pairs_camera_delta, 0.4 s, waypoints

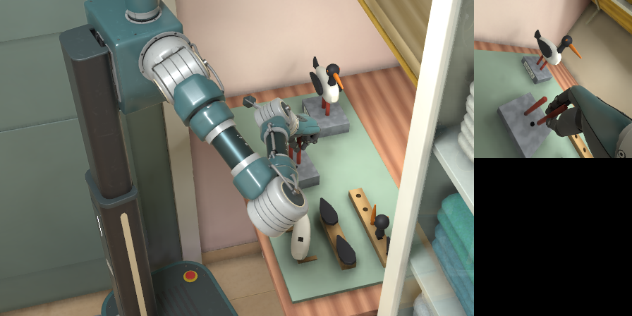R 162 -32 1969, 7 67 74, 70 -56 44, 2, tips 14 38 124, 24 56 126, 6 54 125, -10 43 56, -22 42 51. Base. Camera 2290, -3 -71 -70

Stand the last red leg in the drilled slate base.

position x=-8 y=+3 z=+9 rotation rx=-0.1 ry=+0.3 rz=+0.2 grip=-2 thumb thumb_x=+4 thumb_y=+14 thumb_z=-5 index index_x=-3 index_y=-10 index_z=-4 middle middle_x=+0 middle_y=-3 middle_z=-2 ring ring_x=+0 ring_y=+0 ring_z=+0 little little_x=+1 little_y=-1 little_z=+0 | base forward=+0 left=-1 turn_left=+0.0
